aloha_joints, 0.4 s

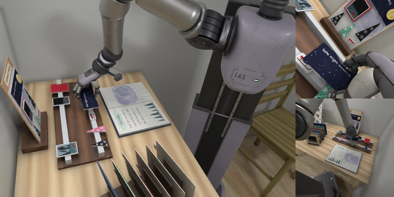R joints 132 40 -65 125 -44 51 34, 175 -515 83, -3 -3 -100, 66 -75 0, 43, tips 12 11 104, 20 68 105, 5 66 105, -9 34 51. Torso joints 837. Base. Camera 764 -127 623, -77 -20 -61, -33 94 11
[2.307, 0.693, -1.133, 2.179, -0.761, 0.896, 0.593, 0.54, 0.012, 0.011, 0.104, 0.020, 0.068, 0.105, 0.005, 0.066, 0.105, -0.009, 0.034, 0.051, 0.837, 0.000, 0.000, 0.000]

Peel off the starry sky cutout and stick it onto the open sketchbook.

[2.255, 0.888, -1.327, 2.261, -0.859, 1.196, 0.449, 0.52, 0.012, 0.012, 0.104, 0.020, 0.067, 0.105, 0.005, 0.066, 0.104, -0.009, 0.034, 0.051, 0.837, 0.000, 0.000, 0.000]
